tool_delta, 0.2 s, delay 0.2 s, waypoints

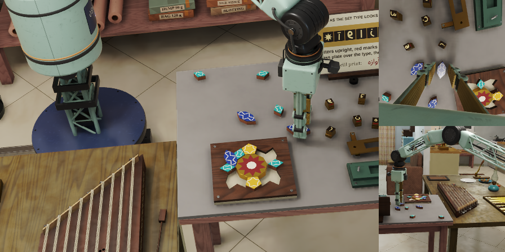R 169 1221 1200, 0 100 0, -31 0 -95, 44. Camera 1257, -8 70 71, 99 11 0

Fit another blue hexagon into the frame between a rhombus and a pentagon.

R500500502500500500481
